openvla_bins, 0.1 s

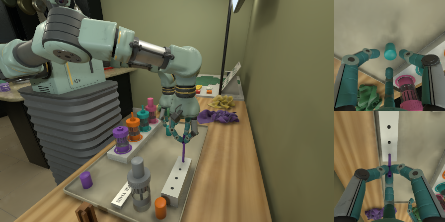R 58 90 517, 2 92 39, -61 -30 73, 4, tips 0 -10 146, 9 5 146, -9 5 146. L 12 55 775, 2 92 39, -63 32 -71, 45, tips 0 31 146, 27 -15 147, -26 -15 147. Base. Camera 431, -2 -92 -39

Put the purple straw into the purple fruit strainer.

128 118 124 128 128 128 0 128 130 127 127 127 127 129 127 127 128 128 128 128 128 128 80 128 128 128 128 128 128 128 128 128 128 128 128
